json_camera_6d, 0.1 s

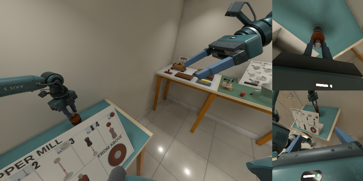R 183 -72 289, -79 45 42, 17 -50 85, 110. L -359 126 506, 0 83 56, 22 -55 81, 29. Base. Camera 578, 0 -83 -56
{"right": {"position": [0.183, -0.072, 0.289], "rotation": [-0.596, -0.739, -0.316, 0.168, -0.499, 0.850], "gripper": 0.110}, "left": {"position": [-0.359, 0.126, 0.506], "rotation": [-0.975, -0.123, 0.185, 0.222, -0.546, 0.807], "gripper": 0.029}, "base": [0.000, 0.000, 0.000]}

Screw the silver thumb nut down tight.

{"right": {"position": [0.183, -0.072, 0.289], "rotation": [-0.596, -0.739, -0.316, 0.168, -0.499, 0.850], "gripper": 0.110}, "left": {"position": [-0.359, 0.126, 0.506], "rotation": [-0.976, -0.120, 0.182, 0.218, -0.548, 0.807], "gripper": 0.029}, "base": [0.000, 0.000, 0.000]}
